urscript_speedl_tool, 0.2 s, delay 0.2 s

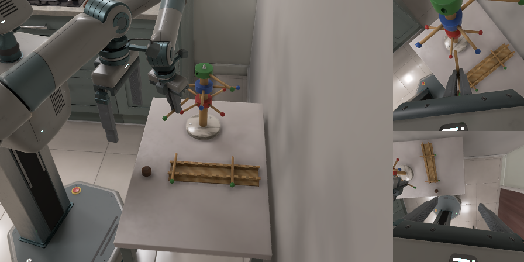R -170 599 674, 0 100 0, -30 0 -95, 128. L -72 858 1014, 14 97 19, 81 0 -58, 8. Base. Camera 1082, 0 69 72, 100 0 0

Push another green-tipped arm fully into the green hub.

speedl(in_tool([0.000, 0.000, 0.000, 0.00, 0.00, 0.00]), a=5) # right
rq_move(0) # right
speedl(in_tool([0.124, -0.049, -0.064, -0.07, 0.01, 0.33]), a=5) # left
rq_move(255) # left
set_base([0.000, 0.000, 0.00])
